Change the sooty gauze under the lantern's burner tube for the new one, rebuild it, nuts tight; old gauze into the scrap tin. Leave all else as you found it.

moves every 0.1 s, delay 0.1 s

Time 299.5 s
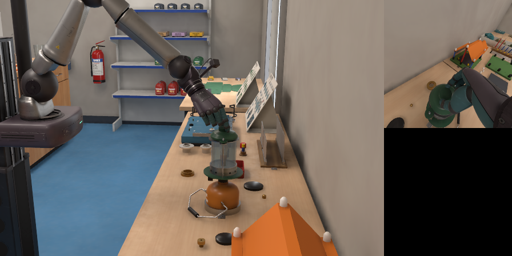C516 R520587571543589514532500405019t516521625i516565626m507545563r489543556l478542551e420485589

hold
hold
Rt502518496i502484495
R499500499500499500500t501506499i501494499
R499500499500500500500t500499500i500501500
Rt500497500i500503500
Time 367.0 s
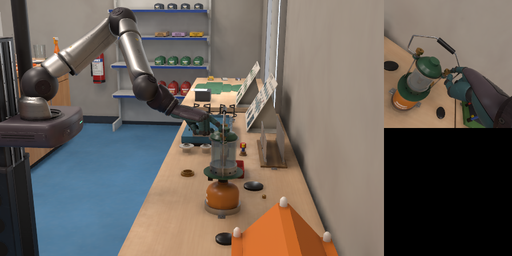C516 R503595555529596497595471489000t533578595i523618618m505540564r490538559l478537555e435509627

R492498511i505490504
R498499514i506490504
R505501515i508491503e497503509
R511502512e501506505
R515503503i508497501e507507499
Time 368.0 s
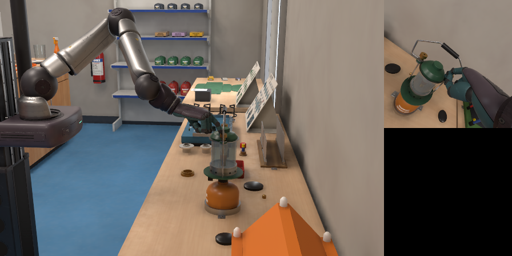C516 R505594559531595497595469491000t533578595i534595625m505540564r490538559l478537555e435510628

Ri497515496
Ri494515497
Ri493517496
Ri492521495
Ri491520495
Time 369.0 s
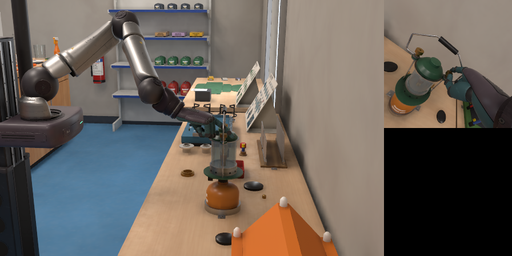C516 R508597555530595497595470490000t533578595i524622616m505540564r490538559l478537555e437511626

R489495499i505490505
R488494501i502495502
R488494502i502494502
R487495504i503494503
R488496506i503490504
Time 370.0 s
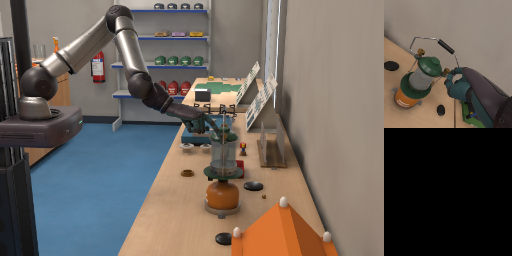C516 R500594557530595496595470487000t533578595i523606622m505540564r490538559l478537555e432507629

R514502500i506499500
R513504494i506506498
R511506490i504506498
R508506490i500504499
R506506490i497506499
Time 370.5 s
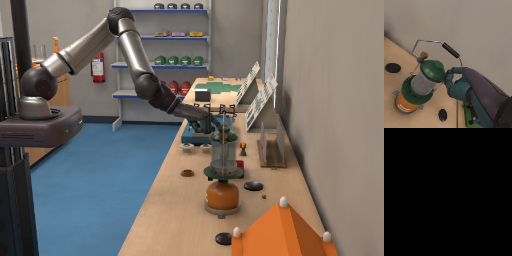C516 R505595559530595497595470490000t533578595i535602623m505540564r490538559l478537555e434509629

R502504489i495507498
R498503489i494505499
R493500491i493501500
R489498494i493498501e499499501
R486495497i494497502e496497503
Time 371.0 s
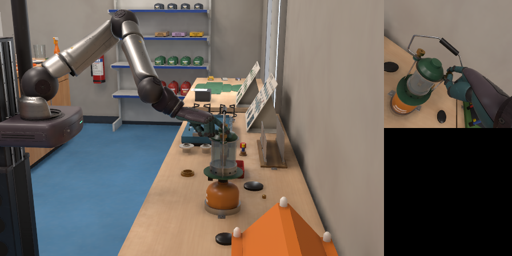C516 R507597556530595497595470491000t533578595i534616619m505540564r490538559l478537555e437511626

R486494500i495496502
R486494501i497494503
R487496503i499491504
R488498505i500489505
R490500508i500488505
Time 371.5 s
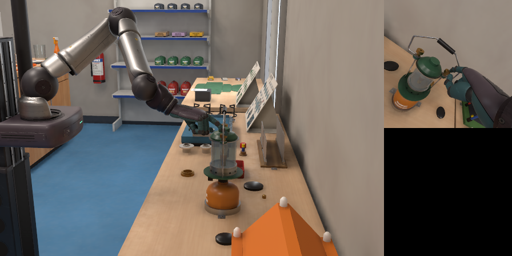C516 R503594556529595497595470489000t533578595i526620617m505540564r490538559l478537555e434508627

R496501510i501489505
R501502512i501488505
R507502508i502487505
R511503504i502486505
R513506498i502486504e509509497
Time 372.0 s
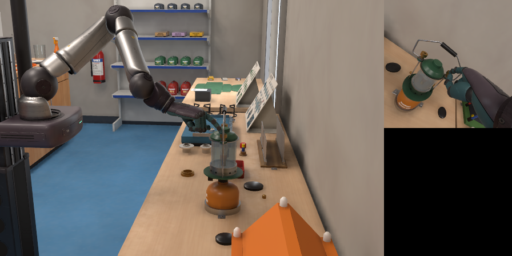C516 R502593559531595497594469489000t533578595i525613620m505540564r490538559l478537555e432507630

R512509495i503489503
R510512493i503491503
R508514493i503491503
R505514493i502491503
R502513493i500491503
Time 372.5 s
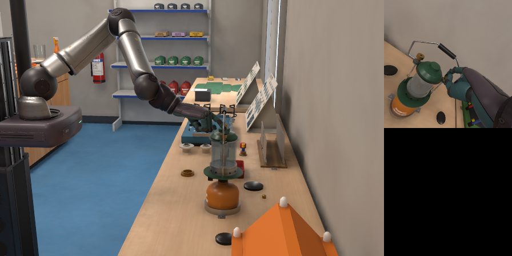C516 R506593557533594497594467489000t533578595i530609622m505540564r490538559l478537555e435510628

R499510493i498489503
R493504492i498489504
R490501493i497489504
R489499493i496489504
R491494488i494487505
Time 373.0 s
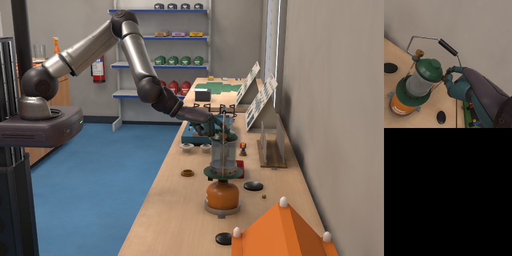C516 R507596556531595497595469490000t533578595i535613620m505540564r490538559l478537555e437511626

R491488486i494485505
R488485493i494483505
R486485505i495488503e488489507
R481491511i499504499e487491511
R478497509i501510497e489494509
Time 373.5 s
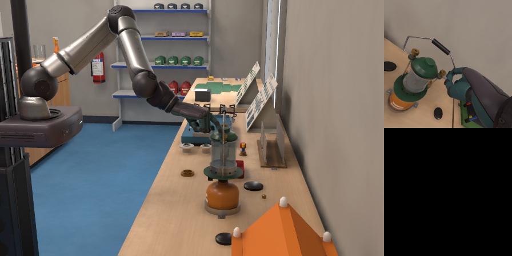C516 R503592553530595497595470490000t533578595i527598625m505540564r490538559l478537555e434507625

R482500504i502510497
Ri502506498
hold
hold
R494499511
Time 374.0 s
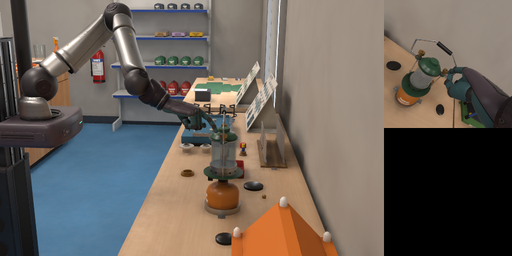C516 R498591556529596497595470490000t533578595i529609621m505540564r490538559l478537555e431505628

R490499525
R489498543e471492530
R493498554e464493536
R504500560e464497536
R515501558e469500531
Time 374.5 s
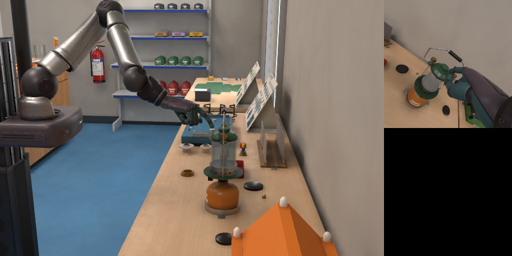C516 R495591571529596497595470490000t533578595i529610621m505540564r490538559l478537555e423502636

R521501549e478502523
R522501538e487504515
R523502523e499506507
R524504510e509509501
R519508497e517512498
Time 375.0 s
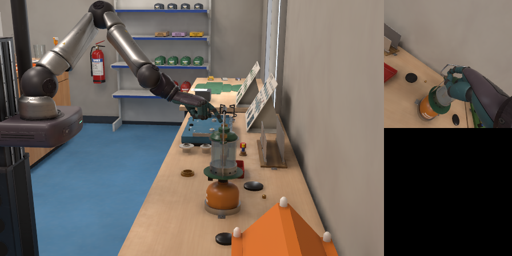C516 R504592588529596497595471490000t533578595i529610621m505540564r490538559l478537555e414503646

R513510488e520514496
R507511485
R504509485i499500500
R501507486
R499505488
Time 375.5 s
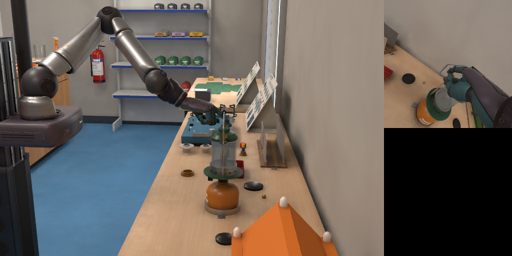C516 R510595585530595497595470491000t533578595i531613620m505540564r490538559l478537555e421508644

R495502490i496497502
R492500492
R489498495i496495503
R487496498
R487495501i498492504
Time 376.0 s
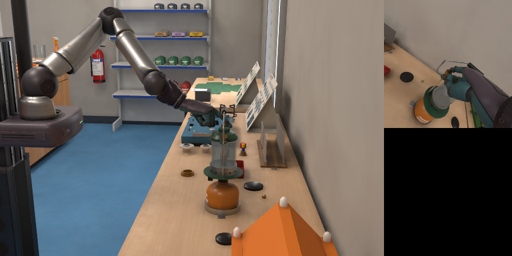C516 R509596582530595497595470490000t533578595i528618618m505540564r490538559l478537555e423508643

R487495502i500490504
R487496504i500489504
R488497506i503489504e492498505
R491498509i504490503e492500507
R494499512
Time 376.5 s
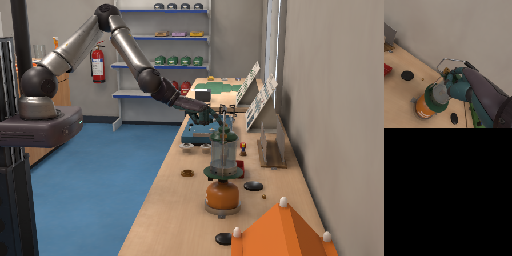C516 R504594582529596496595470488000t533578595i523609622m505540564r490538559l478537555e419506644

R500500513i506494502
R505500511i504501500
R509499504i501506498
R511500498i500506498
R511501493i500507497
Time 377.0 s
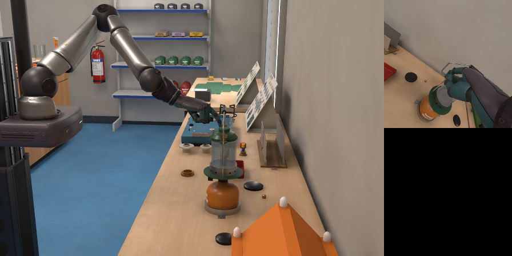C516 R505594587529596497595471490000t533578595i529603624m505540564r490538559l478537555e417506646

R511503490i499506498
R508505489i498507498
R506506488i498508498
R503505488
R500503489i495501500e506506499
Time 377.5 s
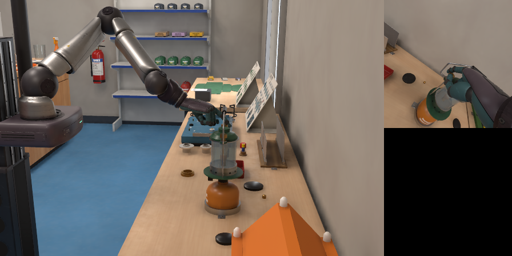C516 R510596585530595497595470491000t533578595i533614619m505540564r490538559l478537555e422508644

R495501491i495499501
R492499493i494498501
R489497496i495497502
R488495498i496495502
R487495500i499493503
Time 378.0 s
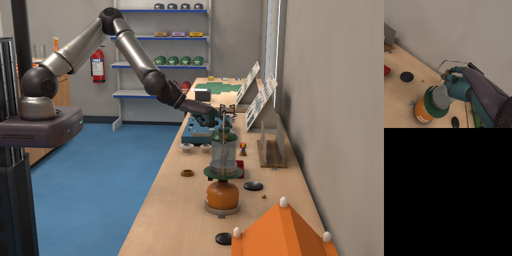C516 R508596582529596497595470490000t533578595i526619618m505540564r490538559l478537555e423509643

R488495502i499492503
R488496503i502491503
R488497505i504490503
R490498508i505491503
R494499512i506492503
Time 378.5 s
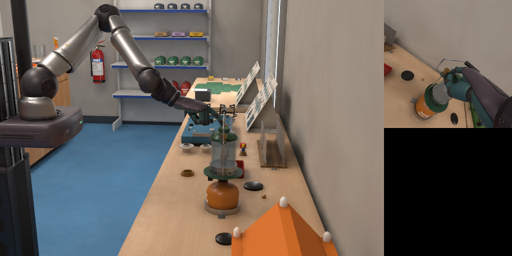C516 R504594582529596496595470488000t533578595i523611620m505540564r490538559l478537555e419506644

R499500514i506492503e494501507
R504501514i507494502e497503506
R505501509i505501500
Ri501505499
Ri499506498
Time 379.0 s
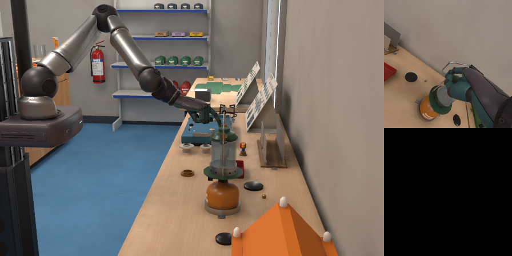C516 R505594587529596497595470490000t533578595i530604623m505540564r490538559l478537555e417506646

Ri499504499
Ri499503499
Ri499503499
R502499498i499503499
R506499496
R510501493i499503499
R510503490
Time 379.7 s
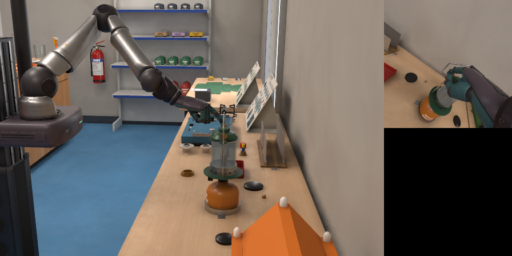C516 R506594587529596497595471490000t533578595i530608622m505540564r490538559l478537555e417506646

R509505489
R507506488i497504499
R505505489i496501500
R502504490i495497501
R498503491i494495502
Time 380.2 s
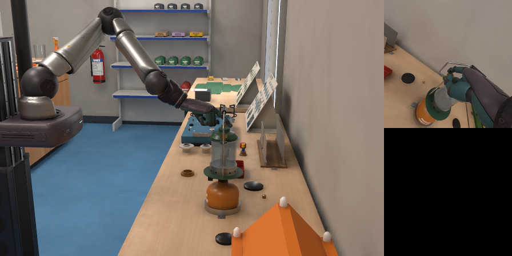C516 R510596584530595497595470491000t533578595i531616619m505540564r490538559l478537555e422508644

R494501493
R490499495
R488497498i498494502e494497503
R487496500e493497504
R488495502i500493503
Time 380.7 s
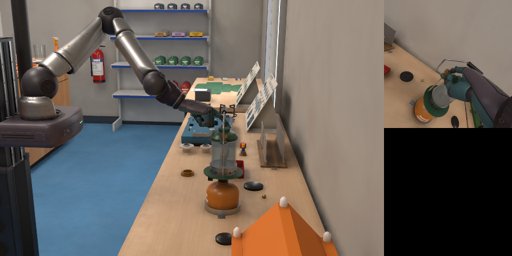C516 R508596582529596497595470489000t533578595i525615619m505540564r490538559l478537555e423508643

R488495503i503494503
R489496505i504494503
R490498507i505494502
R493499510i506495501
R497499513
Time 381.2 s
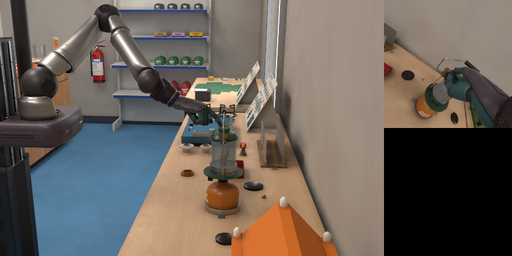C516 R504594583529596497595470488000t533578595i524607622m505540564r490538559l478537555e419506644

R503500514i506499500
R508500510i505502500
R511500502i502504499
R511501495i500504499e509505497
R510502491i498503499e512508496
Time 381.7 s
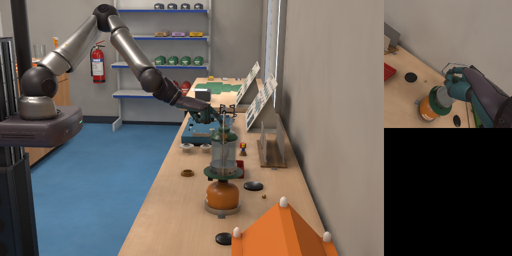C516 R506595587529596497595471490000t533578595i531606622m505540564r490538559l478537555e417506646

R509504490i498504499
R507506489i498505498
R505505489i497504499
R501504489i496501500
R498502490i495498501
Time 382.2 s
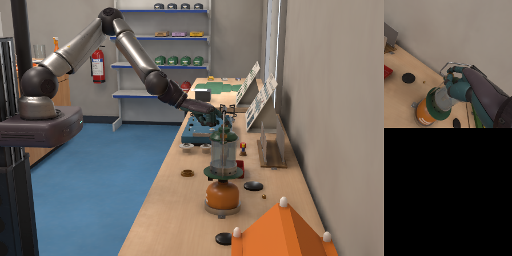C516 R510596584530595497595470491000t533578595i533614619m505540564r490538559l478537555e422509644

R494501492i494496502
R490499495i494496502
R488497497i495495502
R487495500
R487495501i499493503
